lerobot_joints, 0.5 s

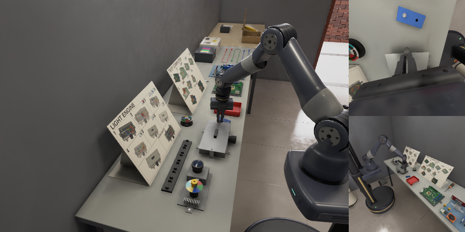R joints 48 55 76 1 49 39, 411 -384 64, 2 0 -100, -100 -5 -2, 8. Torso joints 536. Base. Camera 508 721 771, 11 -84 -53, -99 -11 -2
{"j1.pos": 47.9, "j2.pos": 54.5, "j3.pos": 75.7, "j4.pos": 0.8, "j5.pos": 49.0, "j6.pos": 39.0, "grip.pos": 7, "t1.pos": 536.4, "forward.pos": 0.0, "left.pos": 0.0, "turn_left.pos": 0.0}

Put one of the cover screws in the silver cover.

{"j1.pos": 47.8, "j2.pos": 54.6, "j3.pos": 75.7, "j4.pos": 0.7, "j5.pos": 49.1, "j6.pos": 102.2, "grip.pos": 0, "t1.pos": 536.4, "forward.pos": -0.1, "left.pos": 0.1, "turn_left.pos": 0.0}
